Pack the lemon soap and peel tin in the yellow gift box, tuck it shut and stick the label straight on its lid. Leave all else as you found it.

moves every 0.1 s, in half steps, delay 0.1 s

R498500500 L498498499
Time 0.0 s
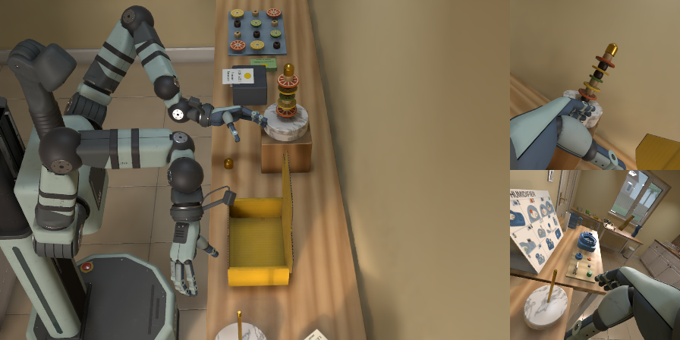C547 R474744405536592483459499409081t513490603i518589604m503590605r489590602e406698445 L498760527568517429427505431081t513510603i518411604m503411605r489410602e418722595

R498496499 L498494499
R498488499e504490501 L498486499e502490500
R498474499e504476499 L498474500e502478501
R498462500e504462499 L498464500e502464501
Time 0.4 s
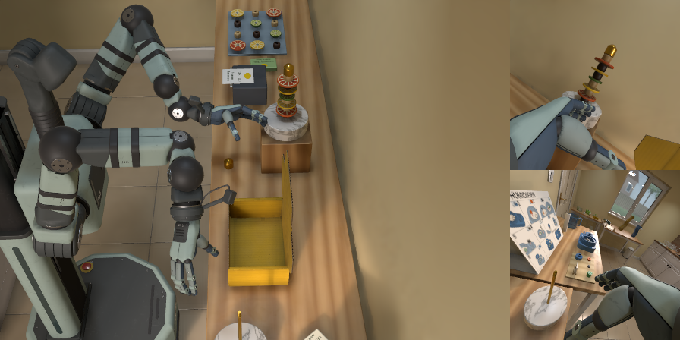C547 R475743405535592483459499409081t513490603i518589604m503590605r489590602e406697445 L498758527568517429427505431081t513510603i518411604m503411605r489410602e418721595

R496454501e502458501 L496454499e502456500
R498446500e504456507 L496444499e498452499
R498446499e503458505 L498444499e498452499
R498452499e505458503 L498452500e500456500
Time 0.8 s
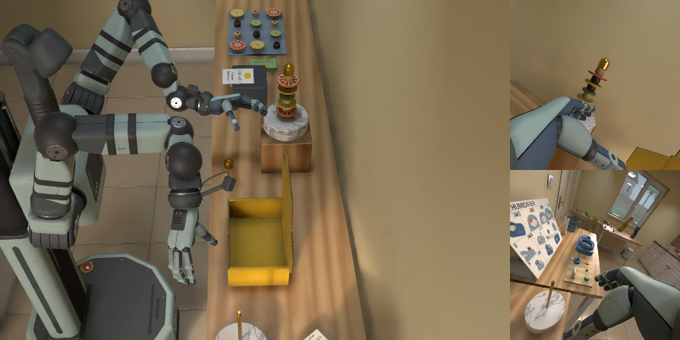C547 R475732405536592483459499409081t513490603i518589604m503590605r489590602e406689446 L498748527568517429427505431081t513510603i518411604m503411605r489410602e417712595

R498458499e504458499 L498458499e502458500
R498456500e504458501 L498456499e502458500
R498456500e504458501 L498454499e502458500
R498454500e502458501 L498454499e502458500
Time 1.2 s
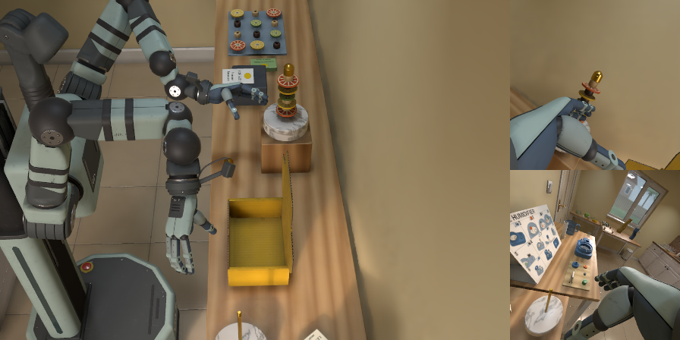C547 R474723405535592483458499409081t513490603i518589604m503590605r489590602e406680446 L498738527568517429427505431081t513510603i518411604m503411605r489410602e417703595

R498458499e504458499 L498458499e504460501
R498456499e502458501 L498456499e502458500
R498456499e502458501 L498456500e500458500
R498458500e502458500 L498456500e502458500
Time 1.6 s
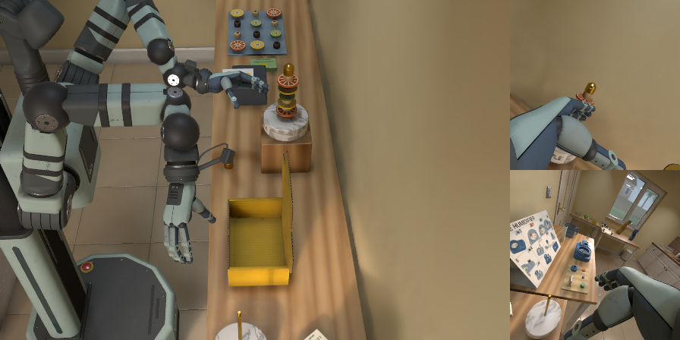C547 R475714405535592483459499409081t513490603i518589604m503590605r489590602e406671446 L498729527568517429427505431081t513510603i518411604m503411605r489410602e417694595

R496458501e504458499 L496456499e504460501
R496458499e504458499 L496456499e502460500
R498456499e504458501 L498456499e502458500
R498458499e504458499 L498458499e504458499
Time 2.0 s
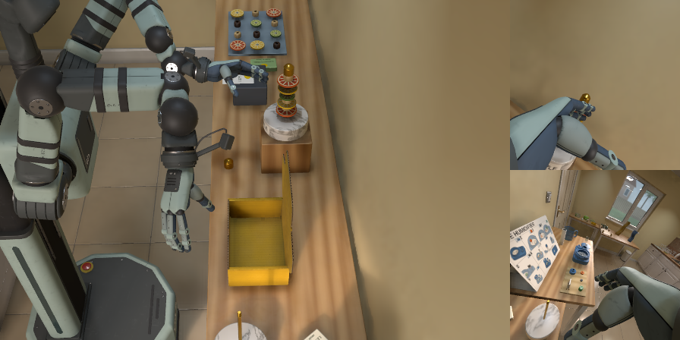C547 R474705405535592483459499409081t513490603i518589604m503590605r489590602e406661446 L498720527568517429427505431081t513510603i518411604m503411605r489410602e417685595

R498466500e503458495 L498466499e508464500
R498478500e503468495 L498478499e508474500
hold
hold
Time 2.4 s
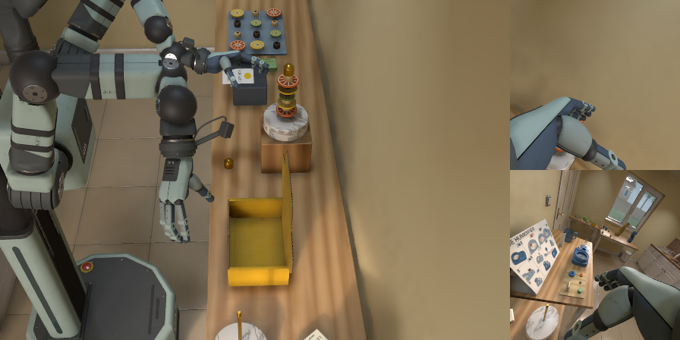C547 R475699405536592483459499409081t513490603i518589604m503590605r489590602e406653445 L498714527568517429427505431081t513510603i518411604m503411605r489410602e418677595

hold
hold
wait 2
Lr500501500
Li501500500m501500500r500517501
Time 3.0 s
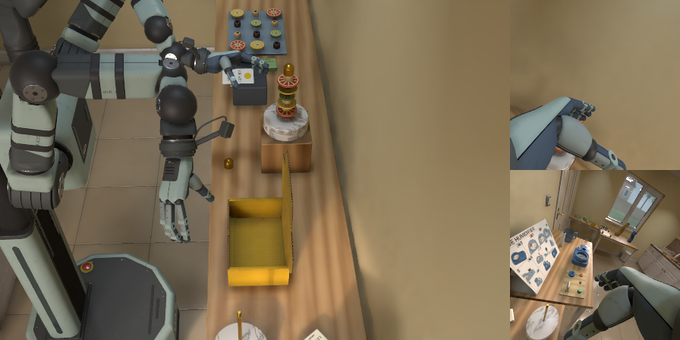C547 R475699405535592483459499409081t513490603i518589604m503590605r489590602e406653445 L498715527568517429427505431081t513510603i518411604m503411605r489410602e418677595

Li502500500r501544490
Lm502500500r502554465
Lr502538456
hold
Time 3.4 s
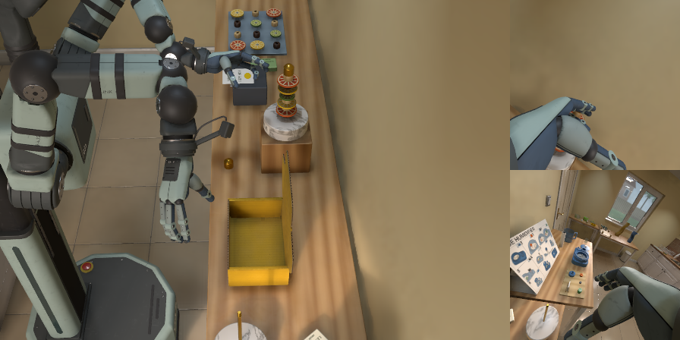C547 R475699405535592483459499409081t513490603i518589604m503590605r489590602e406653445 L498714527568517429427505431081t513510603i519411604m504411605r490452592e418677595

hold
Lr500501495
Lr500500496
Rr500499500 Lr500499497
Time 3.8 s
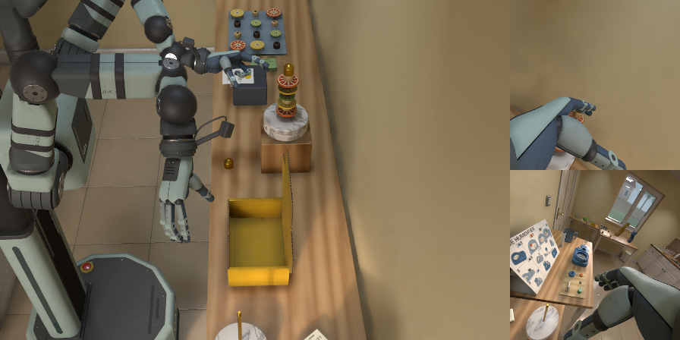C547 R475699405535592483459499409081t513490603i518589604m503590605r489590602e406653445 L498714527568517429427505431081t513511603i520411604m505411605r492467559e418677595

Ri501500500m501500500r500483501
Ri502500500r501456489
Rm502500500r502447464
Rr502463455
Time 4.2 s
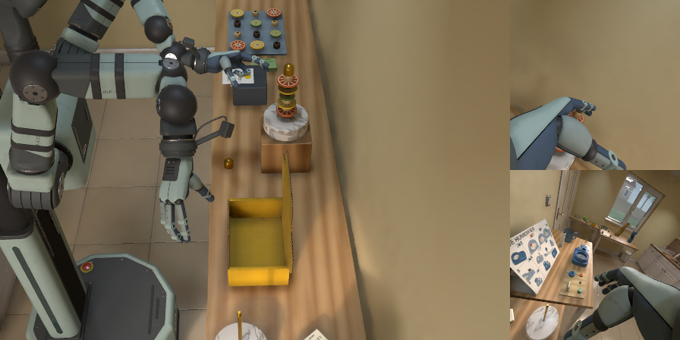C547 R475699405535592483459499409081t513490603i519589604m504590605r490571602e406653445 L498714527568517429427505431081t513511603i520411604m505411605r492466556e418677595

Rr501486465
hold
Rr500500495
R498500499 L497498503
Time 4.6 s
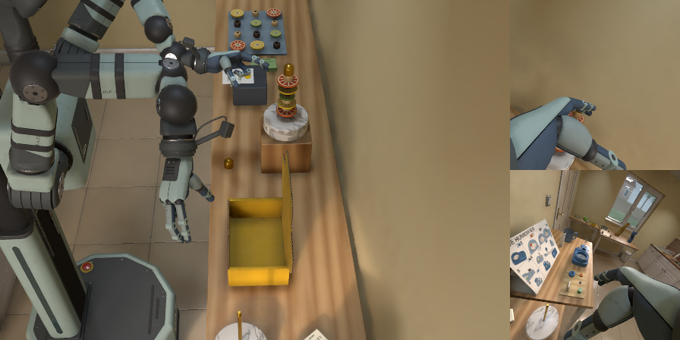C547 R475699405535592483459499409081t513490603i520589604m505590605r491534558e406653445 L498714527568517429427505431081t513511603i520411604m505411605r492466556e418677595

R501506498500498500500 L491500513501496504500
R507514496500494500500e504500499 L481506530502490508500t500499500m500501500
R516528490500488502500e505500497 L468512554506484515500
R524542488500482502500t500501500i500499500m500499500e508502492 L458518579507476521500i500501500
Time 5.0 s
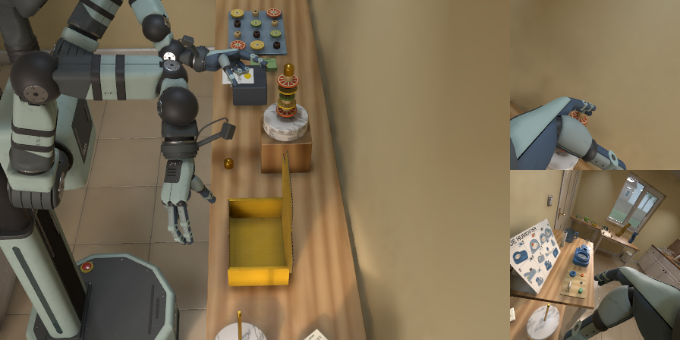C547 R476701405535592484460499408081t513489603i520589604m505590605r491534556e406653445 L497715530570519431429503429081t513510603i520411604m505411605r492466556e416675595

R533556485501478504500 L455524596508472523500
R539564482499474504500m500498500 L458532604508472523500t500499501i500501501m500501500
R544570480499472504500t500501501i500499501 L472540606508474523500
R547572482499470504500m500498500 L480548606507478521500m500501500e468548562
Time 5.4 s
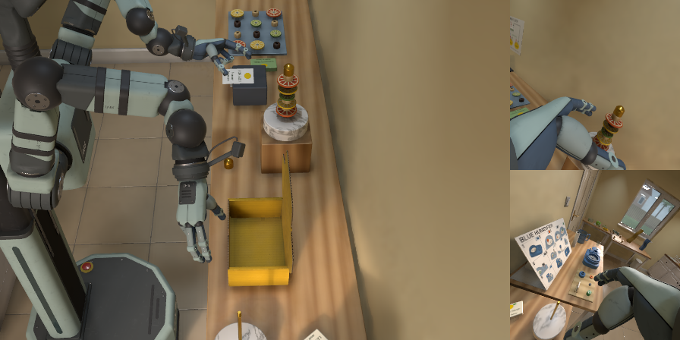C547 R483711402535593489475498403081t513491603i520588604m505589605r491534556e409654440 L488721549577534446443497418081t513510603i520412604m505412605r492466556e406672598

R547570482501472504500 L486552607506480517500e473570571
R544568480501472504500t500502501 L491556608506482515500i500501500
R543568481499472502500i500499500m500499500 L492556605506482515500m500501500e467586564
R543570481499470502500i500499500m500499500 L491556603506482515500t500499500e468596560
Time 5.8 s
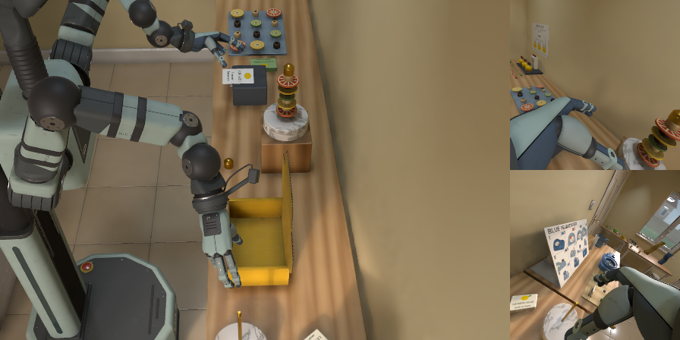C547 R493727398532595496495497400081t513492604i520587605m505587605r491534556e416658432 L485732571579546459456494410081t513508604i520413605m505412605r492466556e399685612

R542570479501472504500 L491556603504482515500m500501500e465600550
R544568478501472504500t500501500i500499500m500498500 L492556605504482515500i500501500m500501500
R546570478499472504500m500499500 L492556605506482515500
R546570478499472504500t500501500i500499500m500498500 L493556603506482515500m500501500
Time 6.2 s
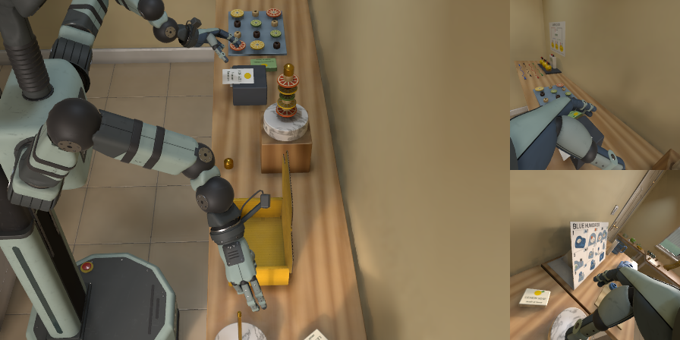C547 R503742395529596502516497401080t513493604i520586605m505586605r491534556e424664425 L483745594577556470469492405081t513507604i520414605m505413605r492466556e390706623

R544570478501472504500t500501500m500499500 L493558603506482515500
R544570478501472504500t500501500i500499500 L497558602506480515500t500499500m500501500
R544570478500472502500m500499500 L501560599506480517500
R546570478499470502500t500501500i500498500m500498500 L508562595507480519500i500501500m500501500
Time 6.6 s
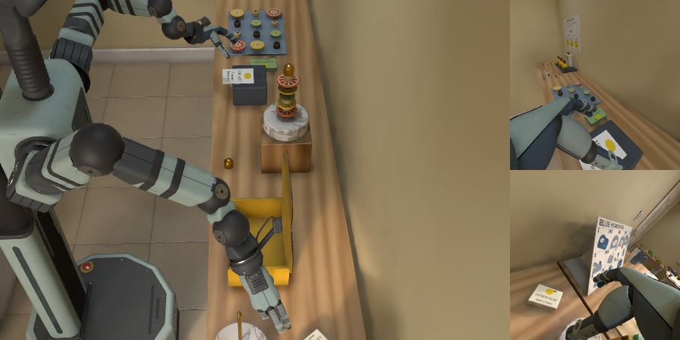C547 R513757391524597507536498407077t513495604i519584605m505584605r491534556e433674420 L483758616573565482482493402080t513507604i520415605m505414605r492466556e384721626

R546570480499470504500 L517566591507478519500m500501500e547454492
R544568480501472504500t500501500 L523568589507476521500t500499500i500501500m500502500e576442483
R539560482500476502500 L527568582507476521500
R531550484500480502500 L525562574507478519500m500501500
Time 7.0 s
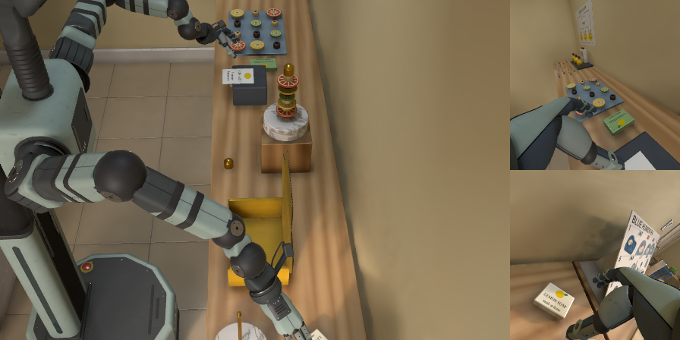C547 R523771387519598512555499417074t513496604i519582605m505583605r491534556e442686416 L485772637565576496499496400078t513506604i519416605m505415605r492466556e392714625

R520532489500486502500 L520546555505484513500
R511518493500492500500 L511530534504490507500
R501506498 L502512516501494504500
hold
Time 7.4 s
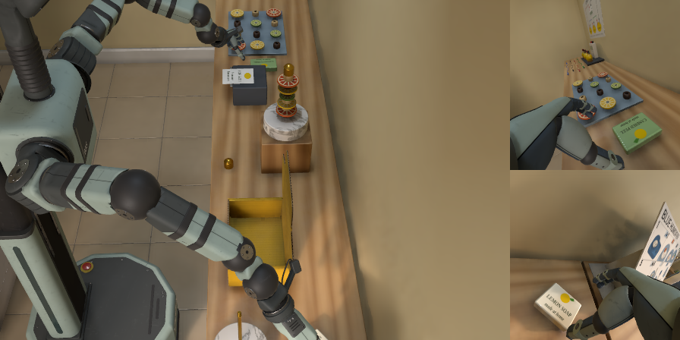C547 R528780385516598513564500423074t513496604i519582605m505583605r491534556e445695414 L490783649556582506511500401077t513505604i519416605m505416605r492466556e408709619

R496498499500500500500
hold
hold
hold
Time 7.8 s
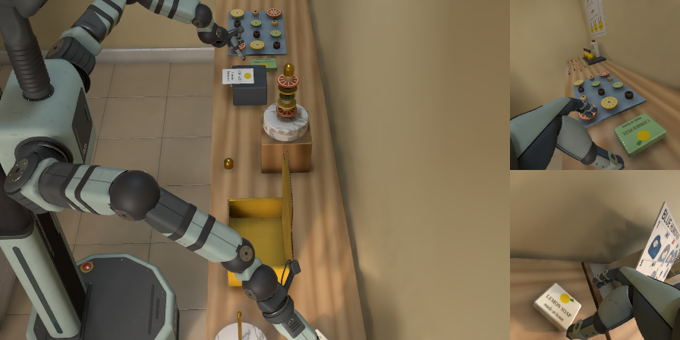C547 R528780385516598513564500423074t513496604i519582605m505583605r491534556e446695414 L490783650556583507512500401077t513505604i519416605m505416605r492466556e409709619

L496498499
L494496500
hold
hold
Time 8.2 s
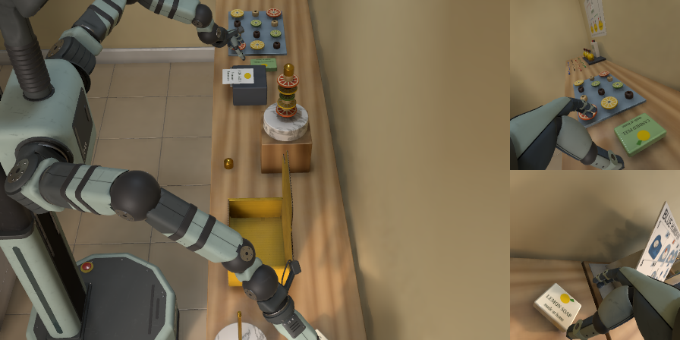C547 R528780385516598513564500423074t513496604i519582605m505583605r491534556e446695414 L490783650556583507512500401077t513505604i519416605m505416605r492466556e408709619

hold
R500518500t500501500 L512512499500502500500t500499500i500501500m500501500
R502536501t500502500i500498500m500498500 L527526499500504500500t500498500i500503500m500502500
R505558503t500504500r500500499 L541542500502506500500t500494501i500503501
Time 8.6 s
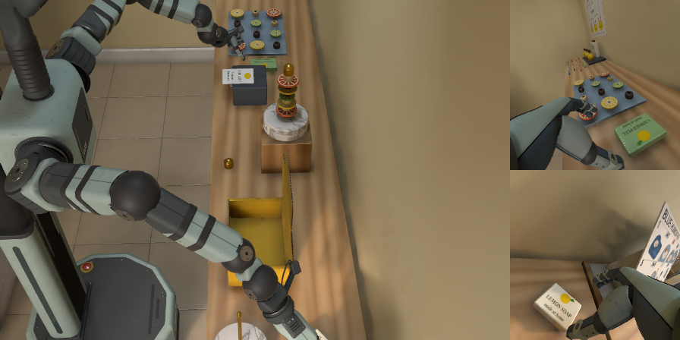C547 R528781385516598513564500423074t513496604i519582605m505583605r491534556e446696414 L490784650556583506511500401076t513505604i519416605m505416605r492466556e410709618

R507568504t500511501i500494501m500494500r500500498 L548548500502506500500t500497500m500502500
R505562505t500502500i501498500m500498500r500500499 L537546501500504500500m500502500
R503546503t500506500i500496500m500497500 L525536500500502498500i501501500
R499534504t500497499i500500499m501500500r500500501 L515528500i501502499m500502500
